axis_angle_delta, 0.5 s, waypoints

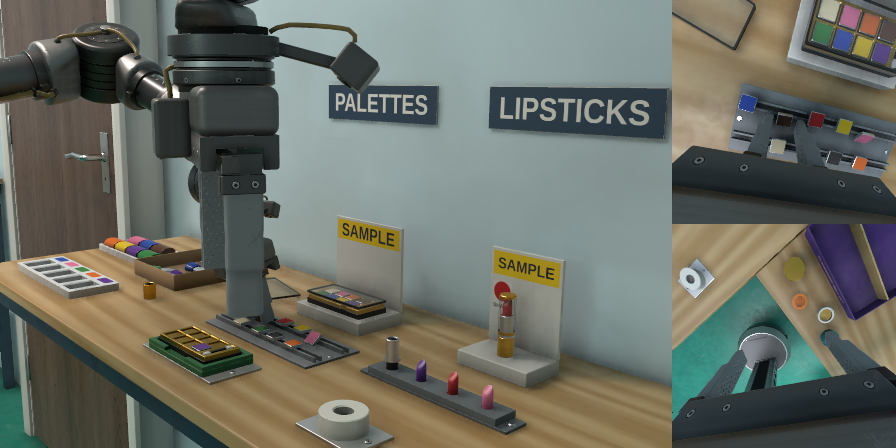R 480 -323 1083, 0 0 -100, 0 -100 0, 110. L 611 272 864, 26 10 -96, 43 -90 2, 30. Camera 409 -807 1207, 28 94 -19, 96 -29 0

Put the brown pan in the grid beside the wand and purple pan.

right position: 0.0 0.0 0.0; rotation: 0.12 -0.09 -0.99 0.1
left position: -0.1 0.0 -0.1; rotation: 0.02 -0.05 -1.00 0.5; gripper: 1.7
